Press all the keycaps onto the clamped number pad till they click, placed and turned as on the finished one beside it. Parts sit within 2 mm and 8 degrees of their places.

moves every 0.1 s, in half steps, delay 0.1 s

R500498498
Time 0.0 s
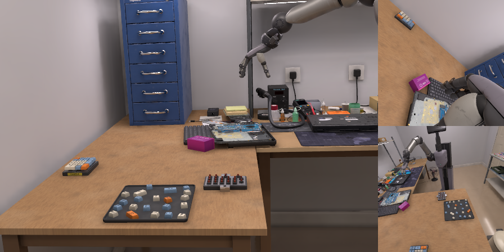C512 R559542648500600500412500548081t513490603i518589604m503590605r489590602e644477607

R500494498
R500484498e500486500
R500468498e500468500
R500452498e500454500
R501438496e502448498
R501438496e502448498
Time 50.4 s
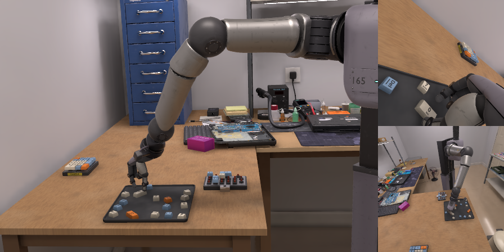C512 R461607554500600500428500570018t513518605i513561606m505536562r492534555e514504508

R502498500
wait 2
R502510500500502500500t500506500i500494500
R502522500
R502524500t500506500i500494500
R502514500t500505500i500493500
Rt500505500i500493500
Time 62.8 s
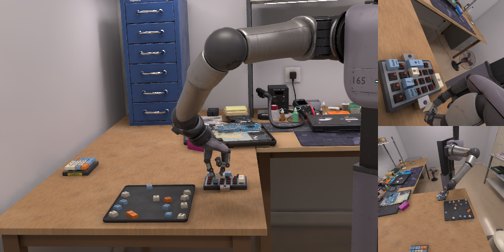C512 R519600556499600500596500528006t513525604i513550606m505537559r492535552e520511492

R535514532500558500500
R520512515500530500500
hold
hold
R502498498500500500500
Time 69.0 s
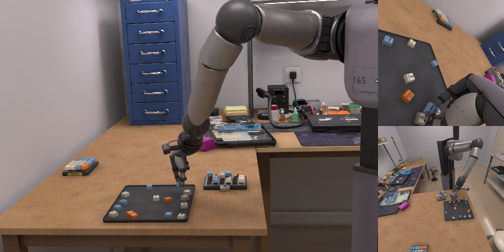C512 R492600542501600501450500587007t513524604i513549605m505537559r492534552e527496484

R541500549498384502500
R543500549496384501500
R543498551496386501500
R544498554498386500500
R544498557498386500500
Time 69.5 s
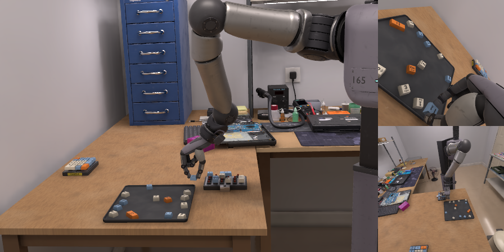C512 R501600554500600500401500517007t513524604i513549605m505537559r492534552e514492514

R544498557500386500500e484582560
R544498557498386500500e489582557
R544498557500386500500
R544498557498386500500
R544498557500386500500
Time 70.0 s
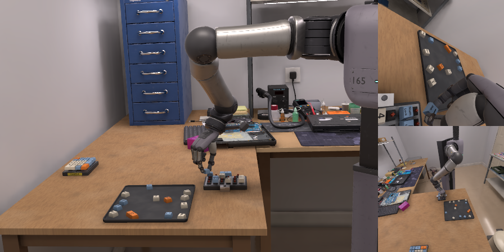C512 R510600567499600500424500435007t513524604i513549605m505537559r492534552e511509528

R542500555500392498500
R534508544500414498500
R524514530500440500500
R512512514500468500500
R505506505500486500500
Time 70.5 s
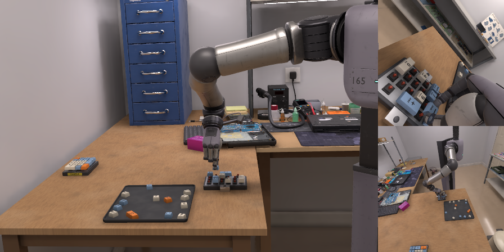C512 R518602577500600500482500402007t513524604i513549605m505537559r492534552e513522537

hold
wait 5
R501498496
hold
hold
hold
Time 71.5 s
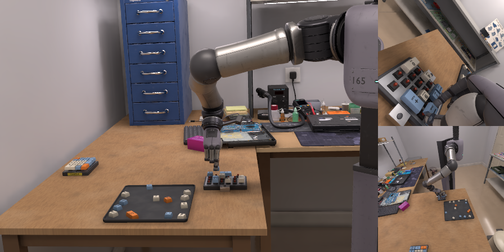C512 R518602577500600500485500401007t513524604i513549605m505537559r492534552e513523537

R500506500
R500514500
R500518500
R500518500
R500514500
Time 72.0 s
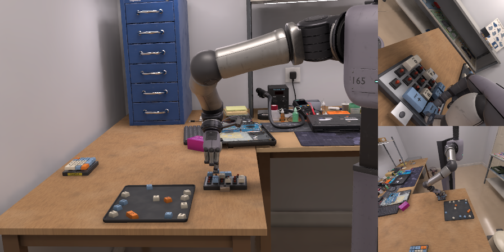C512 R518605577500600500485500401007t513524604i513549605m505537559r492534552e513524538

R500508498
R502504498
Rt501504499m500500499
hold
R500498498
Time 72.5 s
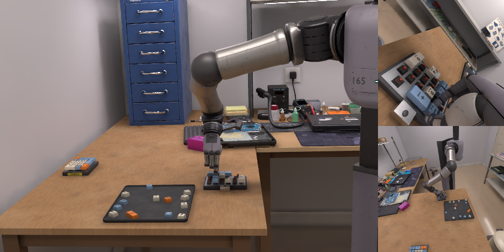C512 R518606577500600500485500401006t513525604i513550605m505537559r492534552e514525539

hold
R500498498500498500500t500503500i500498500
Rt500501500i500499500
R502498498500496500500t500499500i500501500
R502496498t500498500i500502500
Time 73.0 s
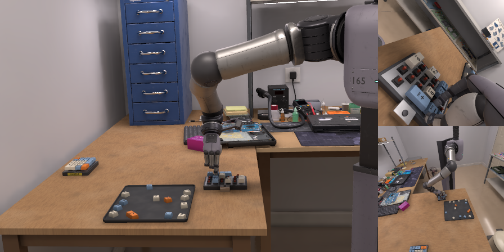C512 R518606577500600500486500401007t513524604i513550606m505537558r492534552e514525539

R500492498t500496500i500503500
R500482498t500496500i499505500
R497472495t500495500i500509500m500500502r500500502
R480468485500506500500t500497500
R457472467500512500500r500500503
